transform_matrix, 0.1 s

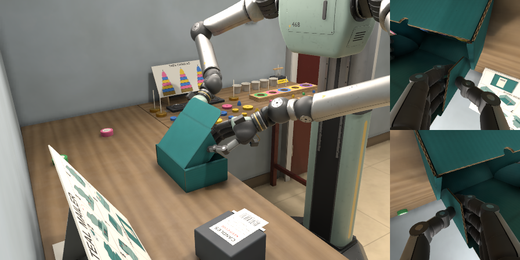R 562 -186 125, 84 30 -45, -14 93 35, 0, tips 0 -7 144, 23 7 147, 0 8 146, -23 9 147. L 587 21 129, 72 -52 -47, 39 85 -35, 0, tips 0 8 145, 23 -8 146, 0 -9 147, -23 -9 148. Base. Camera 1156 790 566, -51 -77 -37, -82 57 -5
right matrix: -0.526 -0.143 0.838 0.562 0.230 0.925 0.302 -0.186 -0.818 0.352 -0.454 0.125; gripper: 0.000; thumb: 0.000 -0.007 0.144; index: 0.023 0.007 0.147; middle: 0.000 0.008 0.146; ring: -0.023 0.009 0.147
left matrix: -0.579 0.389 0.716 0.587 -0.070 0.852 -0.519 0.021 -0.812 -0.351 -0.466 0.129; gripper: 0.000; thumb: 0.000 0.008 0.145; index: 0.023 -0.008 0.146; middle: 0.000 -0.009 0.147; ring: -0.023 -0.009 0.148
base: 0.000 0.000 0.000

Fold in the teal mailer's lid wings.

right matrix: -0.532 -0.141 0.835 0.562 0.231 0.924 0.304 -0.186 -0.815 0.355 -0.459 0.125; thumb: 0.000 0.004 0.140; index: 0.023 -0.001 0.143; middle: 0.000 -0.002 0.142; ring: -0.023 -0.004 0.142
left matrix: -0.576 0.391 0.718 0.587 -0.073 0.850 -0.521 0.021 -0.814 -0.353 -0.462 0.129; thumb: 0.000 0.009 0.145; index: 0.023 -0.009 0.147; ring: -0.023 -0.010 0.147
